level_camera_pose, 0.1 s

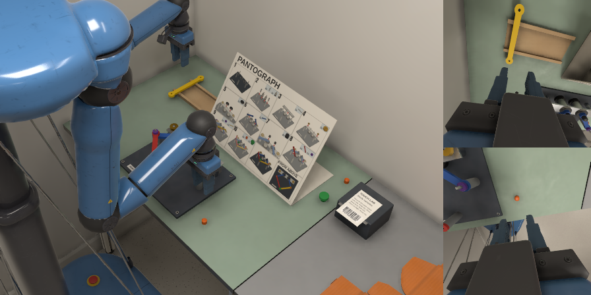R -45 1195 1026, 0 100 0, 67 0 -74, 34. L -135 1198 1592, 0 100 0, 70 0 -71, 34. Base. Camera 2146, 0 72 70, 100 0 0
R489799507500600500567500426034 L466800648500600500570500429034 B500500500

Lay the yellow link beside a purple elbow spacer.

R489799506 L468799654500600500570500429034
